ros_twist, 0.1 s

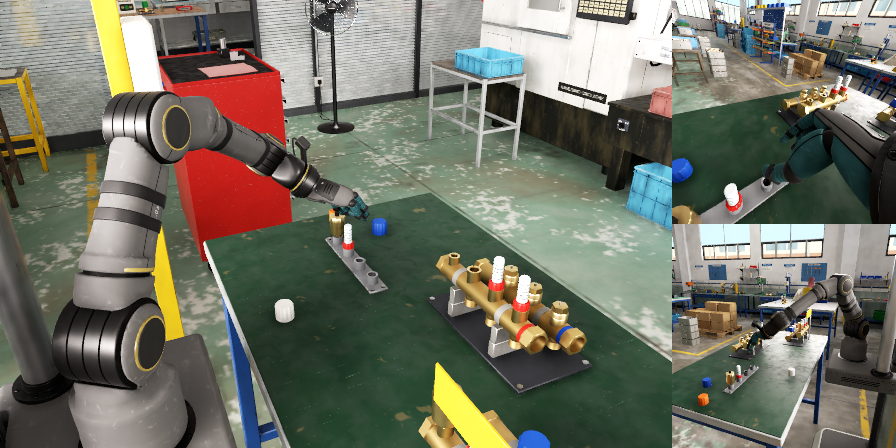R 509 309 136, 49 32 -81, 56 -83 1, 25, tips 13 14 105, 12 65 106, 5 37 62. Base. Camera 124 -589 620, 32 83 -46, 92 -38 -4

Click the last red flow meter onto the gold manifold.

twist: {linear: {x: -0.039, y: 0.069, z: -0.127}, angular: {x: -0.01, y: -0.01, z: 0.13}}
gripper: {position: 0.025}
thumb: {thumb_x: 0.000, thumb_y: 0.000, thumb_z: 0.000}
index: {index_x: 0.000, index_y: 0.000, index_z: 0.000}
middle: {middle_x: 0.000, middle_y: 0.000, middle_z: 0.000}
cmd_vel: {linear: {x: 0.000, y: 0.000}, angular: {z: 0.00}}
